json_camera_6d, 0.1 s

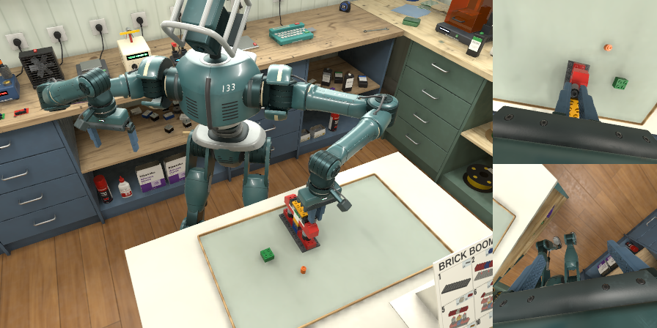R -385 -57 1054, 2 73 68, -98 -11 15, 110. L 199 154 1029, 2 73 69, -92 28 -27, 14. Base. Camera 958, -2 -73 -68
{"right": {"position": [-0.385, -0.057, 1.054], "rotation": [-0.185, 0.675, -0.715, -0.983, -0.113, 0.147], "gripper": 0.110}, "left": {"position": [0.199, 0.154, 1.029], "rotation": [0.389, 0.628, -0.674, -0.921, 0.278, -0.273], "gripper": 0.014}, "base": [0.000, 0.000, 0.000]}

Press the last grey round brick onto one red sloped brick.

{"right": {"position": [-0.385, -0.057, 1.054], "rotation": [-0.184, 0.675, -0.715, -0.983, -0.113, 0.147], "gripper": 0.110}, "left": {"position": [0.198, 0.155, 1.030], "rotation": [0.389, 0.627, -0.675, -0.921, 0.277, -0.274], "gripper": 0.008}, "base": [0.000, 0.000, 0.000]}
